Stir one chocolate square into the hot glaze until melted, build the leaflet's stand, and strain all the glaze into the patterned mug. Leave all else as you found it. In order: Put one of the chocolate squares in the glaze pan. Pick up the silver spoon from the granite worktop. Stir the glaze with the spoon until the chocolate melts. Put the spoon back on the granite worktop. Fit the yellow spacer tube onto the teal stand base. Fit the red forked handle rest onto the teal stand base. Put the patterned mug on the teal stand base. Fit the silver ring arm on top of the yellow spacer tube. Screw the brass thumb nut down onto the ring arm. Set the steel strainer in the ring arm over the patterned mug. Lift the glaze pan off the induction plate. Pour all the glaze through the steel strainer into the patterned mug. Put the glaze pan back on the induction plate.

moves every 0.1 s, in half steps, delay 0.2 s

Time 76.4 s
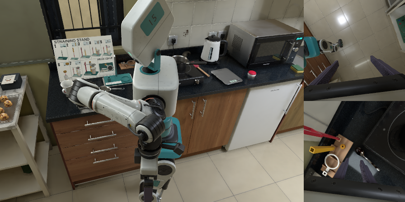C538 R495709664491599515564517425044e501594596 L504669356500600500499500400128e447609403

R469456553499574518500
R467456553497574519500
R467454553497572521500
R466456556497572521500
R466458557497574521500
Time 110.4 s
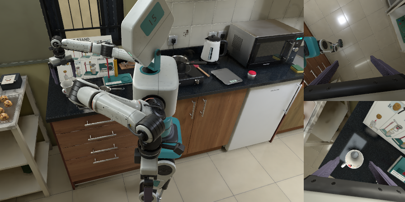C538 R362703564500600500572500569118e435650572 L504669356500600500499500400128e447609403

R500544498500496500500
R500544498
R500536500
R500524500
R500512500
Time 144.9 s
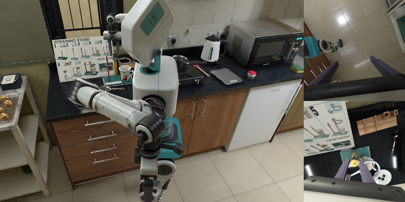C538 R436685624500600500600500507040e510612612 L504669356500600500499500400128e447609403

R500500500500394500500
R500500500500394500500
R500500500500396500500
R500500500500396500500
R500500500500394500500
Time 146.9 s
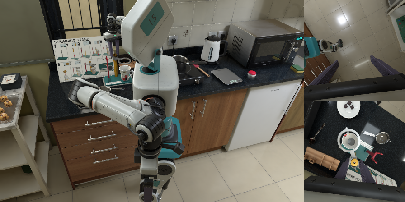C538 R436685624500600500424500435040e510631620 L504669356500600500499500400128e447609403

hold
R500500500500500500461
hold
hold
hold
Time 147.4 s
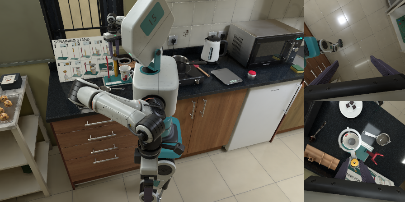C538 R436685624500600500425500433040e510630620 L504669356500600500499500400128e447609403

hold
hold
R500500500500504500500
R500500500500522500500
R500500500500546500500
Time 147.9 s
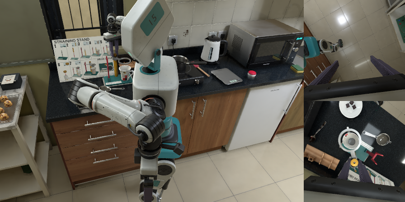C538 R436685624500600500425500434029e510630620 L504669356500600500499500400128e447609403

R500500500500574500500
R500500500500596500500
R500500500500604500500
R500500500500606500500e500466486
R500500500500606500500
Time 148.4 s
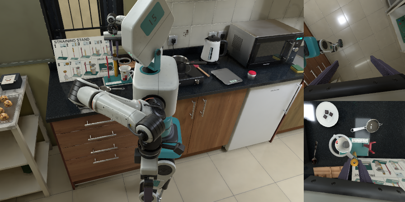C538 R436685624500600500400500491029e510627619 L504669356500600500499500400128e447609403

R498500500500606500500
R498500500500604500500
R498500500500606500500
R498500500500606500500
R498500500500606500500
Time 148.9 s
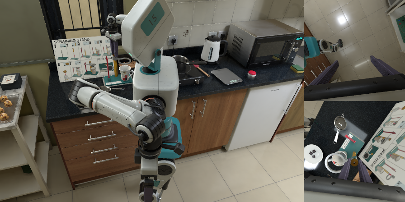C538 R436685624500600500439500579029e511619615 L504669356500600500499500400128e447609403

R496500501500606500500
R496500501500606500500e488460473
R496500503500606500500
R496500503500606500500
R496500503500606500500
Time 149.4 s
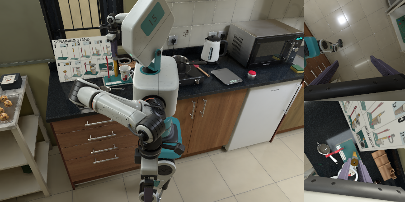C538 R436685624500600500534500594029e509609609 L504669356500600500499500400128e447609403

R496500503500606500500e489474479
R496500503500606500500e494488489
R496500503500606500500e497496496
R499500504500606500500e500502502
R499500504500606500500e503504504
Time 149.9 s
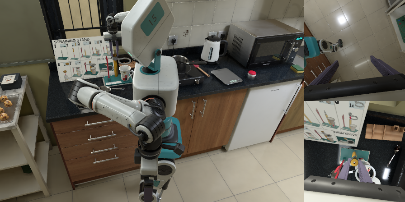C538 R436685624500600500599500511029e506602603 L504669356500600500499500400128e447609403

R499500504500606500500e500500500
R499500504500606500500e500500500
R499500504500606500500e500502502
R501500504502602500500e497494494
R500500502500582500500
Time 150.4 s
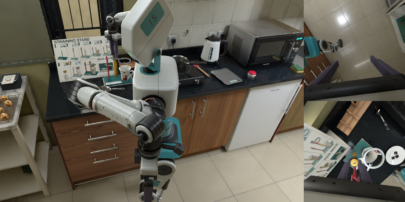C538 R436685624500600500562500422029e506602603 L504669356500600500499500400128e447609403

R500500502500560500500
R500500502502532500500
R500500502500510500500
hold
hold
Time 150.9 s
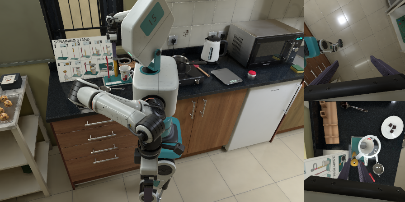C538 R436685624500600500520500402029e505599601 L504669356500600500499500400128e447609403

R500500502500500500511
hold
hold
hold
R500500500500486500500
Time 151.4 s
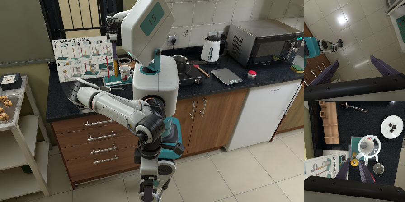C538 R436685625500600500520500402040e505599601 L504669356500600500499500400128e447609403

R500500500500466500500
R500500500500440500500
R500500500500414500500
R500500500500400500500
R500500500500396500500
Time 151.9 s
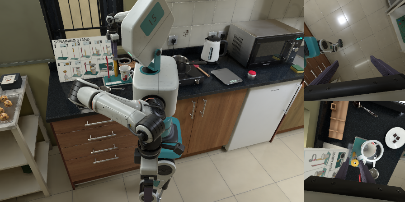C538 R436685624500600500552500414040e506601603 L504669356500600500499500400128e447609403

R500500500500394500500
R500500500500394500500
R502500500502394500500
R500500500502394500500
R500500500500394500500
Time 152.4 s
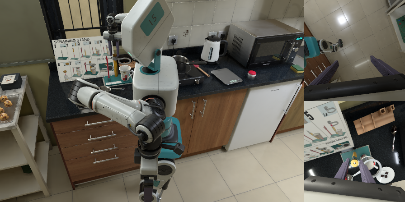C538 R436685625500600500600500497040e509611610 L504669356500600500499500400128e447609403

R500502500500394500500
R500500500500394500500
R500500500500396500500
R500500500500396500500
R500500500500394500500
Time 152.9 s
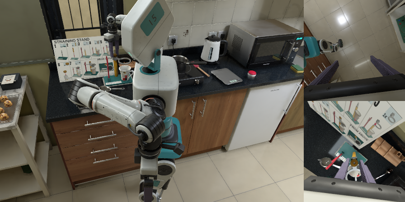C538 R436685624500600500556500583040e510620616 L504669356500600500499500400128e447609403

R500500500500394498500
R500500500500394498500
R500502500500394500500
R500500500500394500500
R500500500500394500500
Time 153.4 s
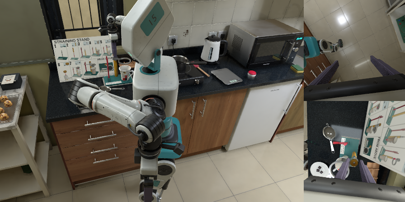C538 R436685624500600500460500592040e510627619 L504669356500600500499500400128e447609403

R500500500500394500500e498506502
R500500500500394500500e500498500
R502500500500396500500
R500500500500396498500e500496498
R500502500500394498500e497490496
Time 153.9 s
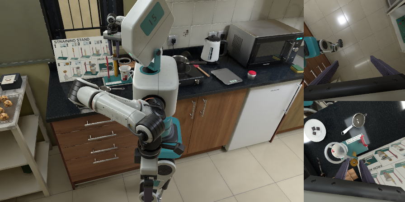C538 R436685624500600500401500515040e510631620 L504669356500600500499500400128e447609403

R500500500500406500500
R500500500500428500500
R500500500500454500500
R500500500500480500500
hold
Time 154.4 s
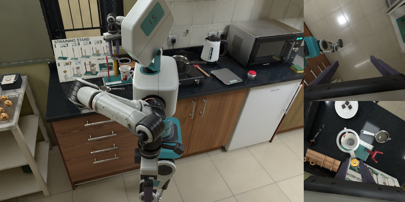C538 R436685624500600500422500437040e509632620 L504669356500600500499500400128e447609403

hold
R500500500500500500460
hold
hold
hold
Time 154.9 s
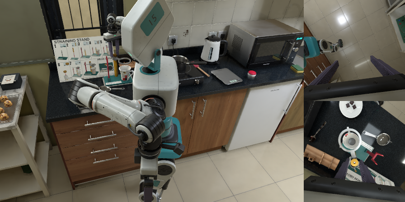C538 R436685624500600500425500433036e509633621 L504669356500600500499500400128e447609403

hold
hold
R500500500500504500500
R500500500500522500500
R500500500500546500500
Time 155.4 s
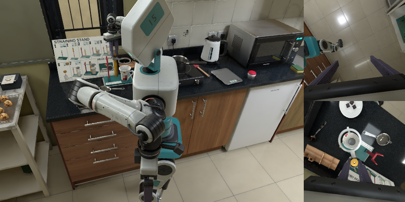C538 R436685624500600500425500434028e509633621 L504669356500600500499500400128e447609403

R500500500500574500500
R500500500500596500500
R500500500500604500500
R500500500500606500500
R500500500500606500500
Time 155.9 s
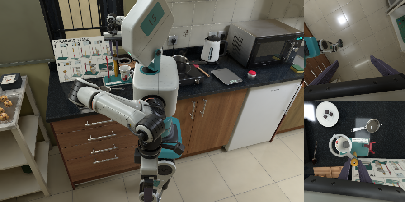C538 R436685625500600500400500491028e510630620 L504669356500600500499500400128e447609403

R498500500500606500500
R498500500500606500500
R498500500500606500500
R498500500500606500500
R496500501500606500500
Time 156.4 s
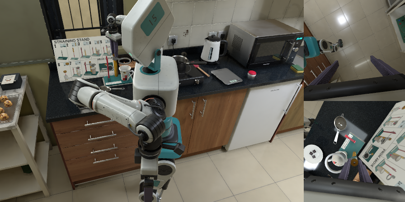C538 R436685624500600500439500579028e510623617 L504669356500600500499500400128e447609403

R496500501500606500500
R496500501500606500500
R496500503500606500500e493460477
R496500503500606500500
R496500503500606500500
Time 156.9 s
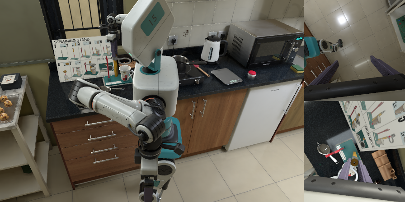C538 R436685624500600500534500594028e510614613 L504669356500600500499500400128e447609403

R496500503500606500500
R496500503500606500500
R497500505502606500500
R499500504502606500500e490482483
R499500504502606500500e498500498
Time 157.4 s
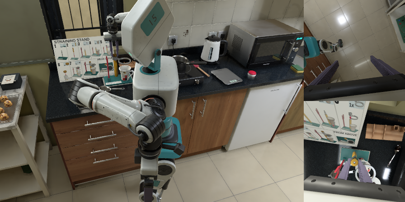C538 R436685624500600500599500511028e506602604 L504669356500600500499500400128e447609403

R499500504500606500500e495496497
R499500504500606500500e495492495
R501500504502606498500e498500500
R501500504502602498500
R501500504500582500500
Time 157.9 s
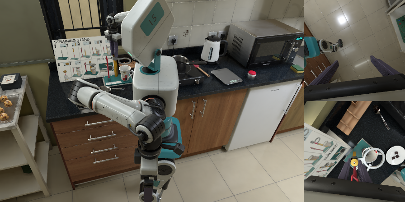C538 R436686624500600500562500422028e506601603 L504669356500600500499500400128e447609403

R500500502500560500500
R500500502500532498500
R500500502500510498500
hold
hold
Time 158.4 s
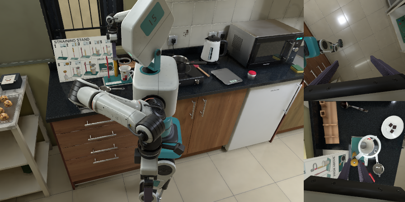C538 R436686624500600500520500402028e504598600 L504669356500600500499500400128e447609403

R500500502500500500512
hold
hold
hold
R502500500500498498500
